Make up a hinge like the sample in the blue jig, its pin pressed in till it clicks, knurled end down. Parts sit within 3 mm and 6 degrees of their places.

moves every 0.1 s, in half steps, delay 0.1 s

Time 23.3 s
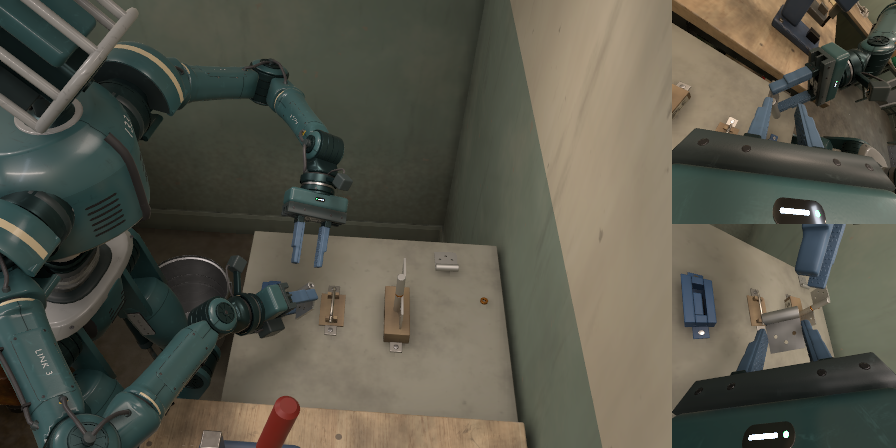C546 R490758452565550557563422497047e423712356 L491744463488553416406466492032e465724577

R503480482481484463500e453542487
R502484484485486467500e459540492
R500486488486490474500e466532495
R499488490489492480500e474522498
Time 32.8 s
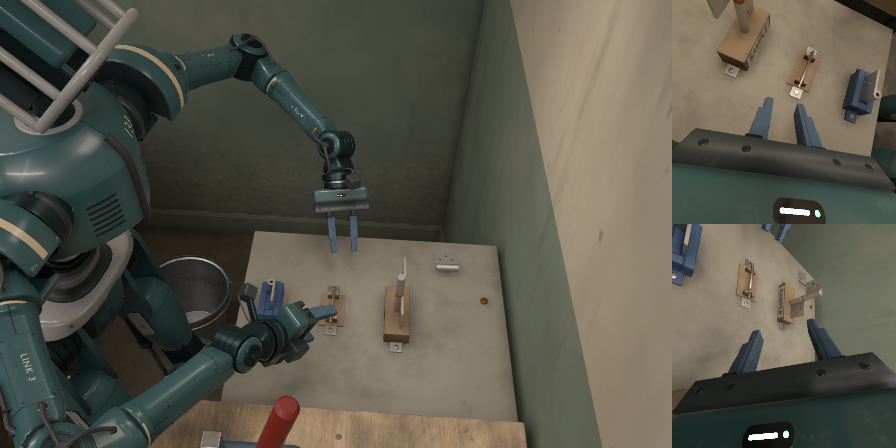C546 R498757440558554561556419518062e417710353 L509775501510573433401501487031e453718591

B498501495
B494505481
B487509463
B482513449
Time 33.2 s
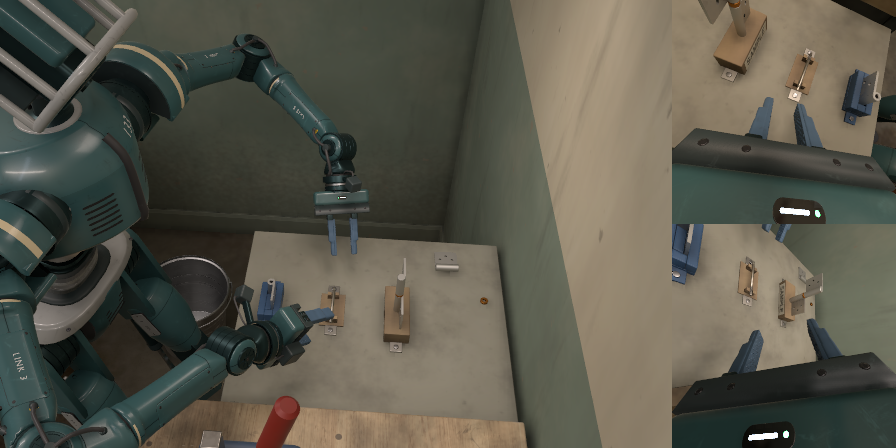C546 R495757438561554559557419516062e414710353 L509776498507573432400501491031e455718590

B480515443
B482514448
B487510461
B494505480
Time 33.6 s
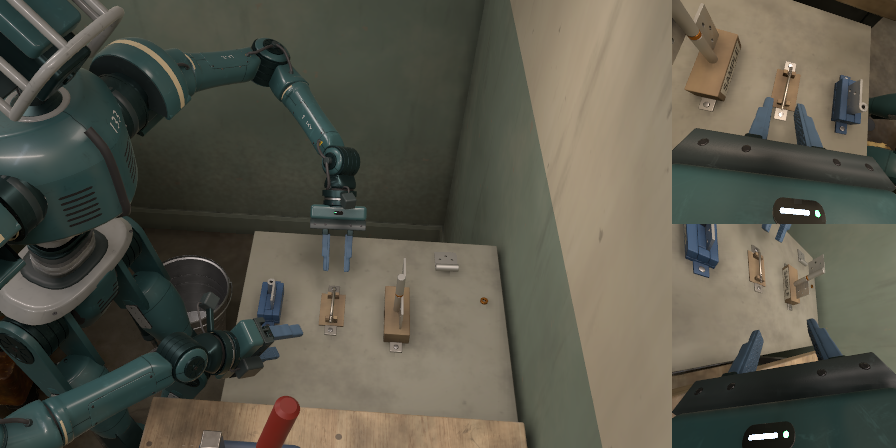C546 R482757429569554548558419507062e389710357 L505775487497573432400501506031e466718586

hold
hold
hold
hold
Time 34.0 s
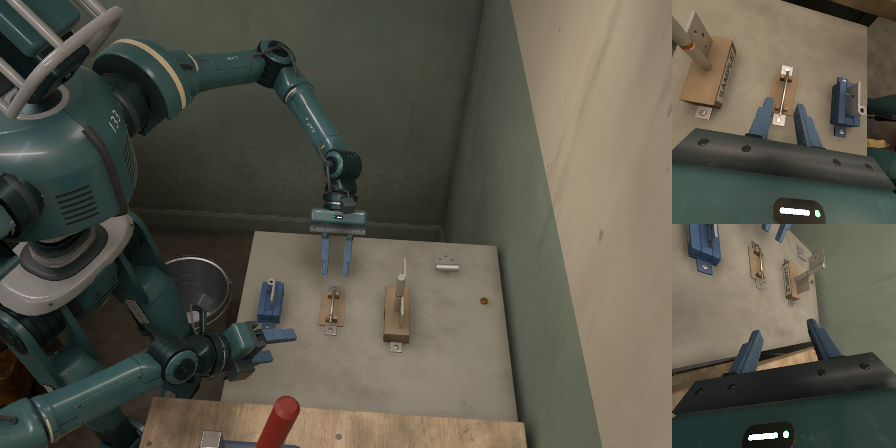C546 R481757428570554547559419506062e383710359 L505776485495573432400501508031e468718585

hold
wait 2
L498520488
L498542473
L497548469
